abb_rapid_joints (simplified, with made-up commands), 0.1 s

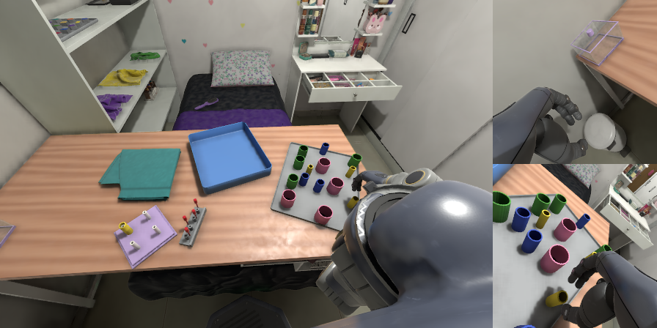R joints 88 16 -12 102 31 -92 -42, 255 -555 85, 0 0 -100, 91 -43 0, 32, tips 15 23 124, 24 70 125, 6 70 125, -10 40 66, -21 39 60. L joints 85 26 -44 118 10 -100 19, 342 494 166, 0 0 -100, -61 -80 0, 29, tips 14 -25 124, 24 -69 125, 6 -69 125, -10 -40 66, -21 -39 60. Torso joints 656. Base. Head -26 49. Camera 102 -35 665, 59 -29 -75, -44 -90 0
T_ROB_R: MoveAbsJ [88.2,16.4,-11.9,102.3,31.1,-92.3,-42.2], v10, fine, tool0;
T_ROB_R: g_MoveTo 32.2;
T_ROB_R: Set_thumb [14.9,23.3,124.4];
T_ROB_R: Set_index [23.8,70.5,125.0];
T_ROB_R: Set_middle [6.2,70.4,125.2];
T_ROB_R: Set_ring [-10.1,40.3,65.9];
T_ROB_R: Set_little [-21.2,39.5,59.6];
T_ROB_L: MoveAbsJ [85.4,26.2,-43.6,117.6,9.8,-99.9,18.6], v10, fine, tool0;
T_ROB_L: g_MoveTo 29.2;
T_ROB_L: Set_thumb [14.4,-24.6,123.9];
T_ROB_L: Set_index [23.6,-69.0,125.1];
T_ROB_L: Set_middle [6.0,-68.7,125.4];
T_ROB_L: Set_ring [-9.7,-40.3,66.1];
T_ROB_L: Set_little [-20.9,-38.7,59.7];
Set_torso [656.1];
Set_base [0.0,0.0,0.0];
Set_head [-26.3,48.6];

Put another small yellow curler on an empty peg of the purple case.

T_ROB_R: MoveAbsJ [88.3,15.7,-11.9,102.1,31.0,-91.7,-42.8], v30, fine, tool0;
T_ROB_R: g_MoveTo 31.9;
T_ROB_R: Set_thumb [15.0,23.2,124.5];
T_ROB_R: Set_index [23.8,70.5,124.9];
T_ROB_R: Set_middle [6.2,70.5,125.2];
T_ROB_R: Set_ring [-10.2,40.3,65.7];
T_ROB_R: Set_little [-20.8,39.5,59.7];
T_ROB_L: g_MoveTo 29.1;
T_ROB_L: Set_thumb [14.4,-24.8,123.9];
T_ROB_L: Set_middle [6.0,-68.8,125.4];
T_ROB_L: Set_ring [-9.7,-40.3,65.8];
T_ROB_L: Set_little [-20.7,-38.6,59.6];
Set_base [0.0,0.1,0.0];
